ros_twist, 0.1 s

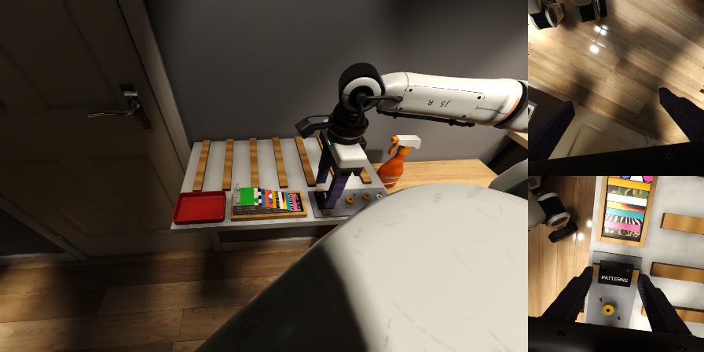R 289 -388 56, 0 0 -100, 80 -60 0, 68. L 405 245 254, 0 0 -100, 0 100 0, 128. Base. Head -40 46. Camera 131 -52 458, 53 -45 -72, -65 -76 0

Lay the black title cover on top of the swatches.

right_twist: {linear: {x: -0.001, y: 0.000, z: -0.073}, angular: {x: 0.00, y: 0.00, z: 0.00}}
right_gripper: {position: 0.068}
left_twist: {linear: {x: 0.000, y: 0.000, z: 0.000}, angular: {x: 0.00, y: 0.00, z: 0.00}}
left_gripper: {position: 0.128}
cmd_vel: {linear: {x: 0.000, y: 0.000}, angular: {z: 0.00}}
head: {pan: 0.00, tilt: 0.00}
